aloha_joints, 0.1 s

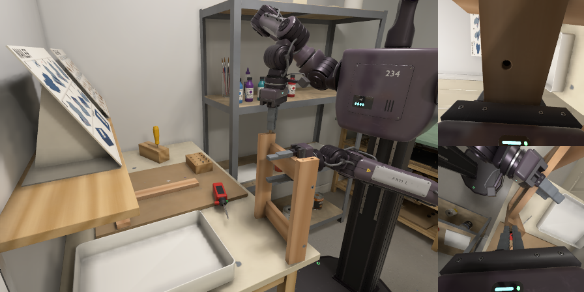R joints 146 41 -127 123 -72 34 54, 400 -183 347, 2 -1 -100, 94 34 1, 6. L joints 20 15 -76 109 56 -26 94, 496 -91 258, 94 -34 -4, -3 3 -100, 59. Torso joints 787. Base. Camera 999 330 574, -56 -75 -36, -80 60 -1
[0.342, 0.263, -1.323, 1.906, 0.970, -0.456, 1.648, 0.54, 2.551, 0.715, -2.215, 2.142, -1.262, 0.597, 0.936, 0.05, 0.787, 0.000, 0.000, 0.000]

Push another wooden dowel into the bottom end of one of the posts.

[0.343, 0.254, -1.336, 1.889, 0.983, -0.444, 1.614, 0.45, 2.548, 0.717, -2.217, 2.143, -1.259, 0.594, 0.936, 0.18, 0.787, 0.000, 0.000, 0.000]
